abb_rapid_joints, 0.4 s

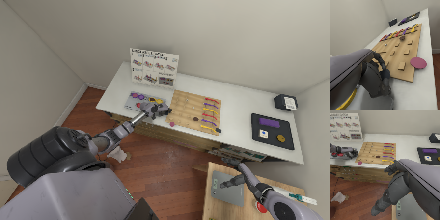R joints 9 31 117 -120 100 -158, 365 -174 1145, -43 37 -82, 90 28 -34, 96, tips 15 -12 123, 26 105 124, 5 106 125, -16 106 122, -40 102 103. L joints -1 16 80 54 -40 -38, 476 302 843, 15 -23 -96, -94 29 -21, 13, tips 15 -27 108, 23 -66 109, 5 -44 67, -12 -41 60, -27 -39 54. Torso joints 716. Base. Head 46 65. Camera 203 43 1727, 29 30 -91, 71 -70 0
T_ROB_R: MoveAbsJ [8.7,30.9,117.3,-119.8,100.3,-158.5], vmax, fine, tool0;
T_ROB_R: g_MoveTo 96.0;
T_ROB_R: Set_thumb [15.0,-12.1,123.1];
T_ROB_R: Set_index [25.9,105.4,124.4];
T_ROB_R: Set_middle [5.0,106.3,125.3];
T_ROB_R: Set_ring [-16.1,106.2,121.7];
T_ROB_R: Set_little [-39.7,102.0,103.2];
T_ROB_L: MoveAbsJ [-0.8,16.0,80.0,53.5,-40.0,-37.8], vmax, fine, tool0;
T_ROB_L: g_MoveTo 13.1;
T_ROB_L: Set_thumb [15.3,-26.6,108.1];
T_ROB_L: Set_index [22.6,-65.6,109.3];
T_ROB_L: Set_middle [5.0,-43.7,66.8];
T_ROB_L: Set_ring [-11.6,-41.4,59.8];
T_ROB_L: Set_little [-27.4,-38.8,54.5];
Set_torso [716.2];
Set_base [0.0,0.0,0.0];
Set_head [45.5,65.1];

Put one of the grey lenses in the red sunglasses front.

T_ROB_R: MoveAbsJ [8.8,30.9,117.3,-119.8,100.3,-158.5], vmax, fine, tool0;
T_ROB_R: Set_thumb [15.0,-12.0,123.1];
T_ROB_R: Set_ring [-16.1,106.2,121.8];
T_ROB_L: MoveAbsJ [-11.1,20.7,93.8,26.1,-38.4,3.9], vmax, fine, tool0;
T_ROB_L: g_MoveTo 0.0;
T_ROB_L: Set_thumb [15.7,-29.5,107.1];
T_ROB_L: Set_index [22.6,-62.4,108.4];
T_ROB_L: Set_middle [5.0,-43.7,66.4];
T_ROB_L: Set_ring [-11.5,-42.3,58.0];
T_ROB_L: Set_little [-27.3,-39.6,52.7];
Set_base [0.1,0.1,0.0];
